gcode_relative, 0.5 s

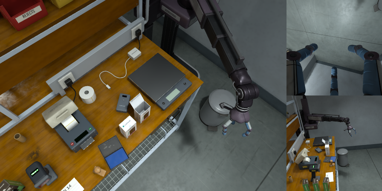R 746 -441 74, 32 -21 -92, 44 90 -6, 87, tips 0 -57 147, 42 24 147, -42 24 147. Camera 650 -1013 1090, -32 33 -89, 70 72 1

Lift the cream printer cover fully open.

G91 G1 X-46.4 Y-55.2 Z26.4 A-2.6 B-12.7 C-15.5 S47.9
M100 (thumb) 0.0 16.4 0.1
M100 (index) -15.4 -8.4 0.2
M100 (middle) 15.3 -8.4 0.2
